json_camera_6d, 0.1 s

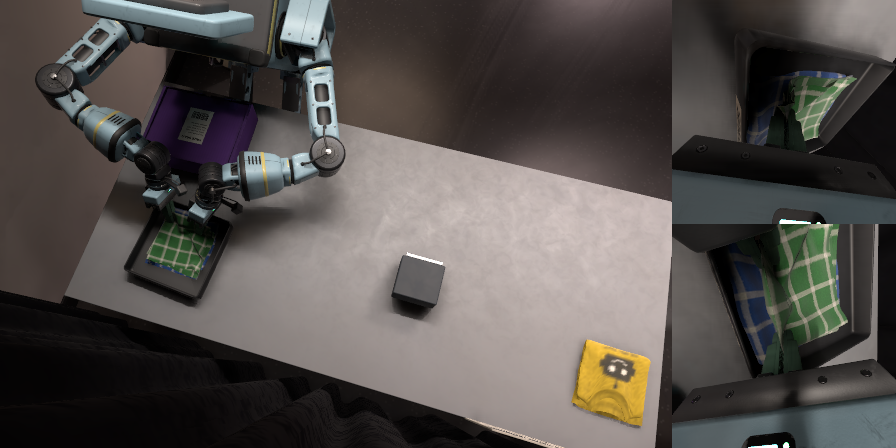R -488 -19 1400, 1 76 65, -31 62 -72, 3. L -397 15 1384, -35 63 70, -31 62 -72, 3. Base. Camera 2142, -4 -30 -95
{"right": {"position": [-0.488, -0.019, 1.400], "rotation": [0.950, 0.196, -0.244, -0.313, 0.623, -0.717], "gripper": 0.003}, "left": {"position": [-0.397, 0.015, 1.384], "rotation": [0.886, 0.463, 0.020, -0.309, 0.623, -0.718], "gripper": 0.003}, "base": [0.000, 0.000, 0.000]}

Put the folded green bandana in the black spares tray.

{"right": {"position": [-0.487, -0.019, 1.400], "rotation": [0.950, 0.196, -0.244, -0.313, 0.624, -0.716], "gripper": 0.015}, "left": {"position": [-0.396, 0.015, 1.383], "rotation": [0.887, 0.462, 0.017, -0.312, 0.626, -0.715], "gripper": 0.015}, "base": [0.000, 0.000, 0.000]}
